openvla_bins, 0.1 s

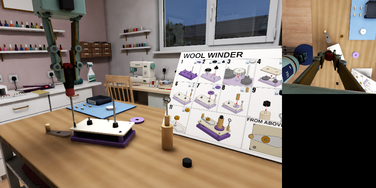R -222 -63 552, 4 97 22, 73 -18 66, 31. Base. Camera 270, -4 -97 -22

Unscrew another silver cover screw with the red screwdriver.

128 128 128 128 97 120 0 128 128 128
